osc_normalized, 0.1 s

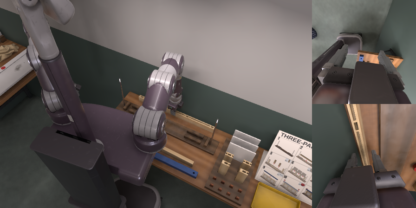R 496 -172 68, 18 1 -98, -97 17 -18, 46. L 270 374 203, -1 -1 -100, 99 -17 -1, 94. Base. Camera -400 -393 1276, 58 22 -78, 34 -94 -2

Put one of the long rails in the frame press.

[0.002, 0.006, -0.062, 0.000, 0.000, 0.000, 0.03, 0.000, 0.000, 0.000, 0.000, 0.000, 0.000, -1.00, 0.000, 0.000, 0.000]
